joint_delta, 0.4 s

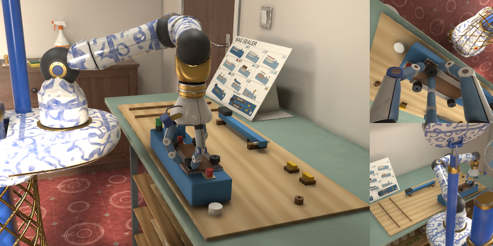R joints 11 72 -90 96 71 88 158, 308 -414 101, 0 1 -100, -9 100 1, 32, tips 0 -24 146, 21 12 146, -21 12 147. Torso joints 527. Base. Camera 12 -1195 470, 32 89 -32, 94 -33 2

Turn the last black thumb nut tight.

R550482498408481532551509t500495500i503502500m496502500
